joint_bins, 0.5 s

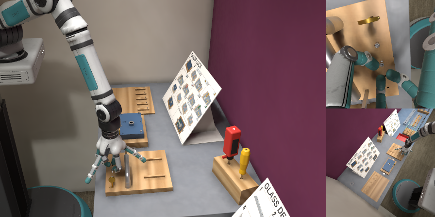R joints 42 55 101 0 24 -154, 440 -344 862, 0 0 -100, -38 93 0, 19, tips 0 -18 133, 111 -36 131, 11 14 133, -10 14 133, -112 -37 129. Torso joints 826. Base. Camera 452 -1350 1713, 15 85 -51, 99 -16 2

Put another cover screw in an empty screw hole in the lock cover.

129 137 123 128 124 127 30 128 128 128 128 128 128 128 128 128 128 128 128 128 128 128 128 128 128 128
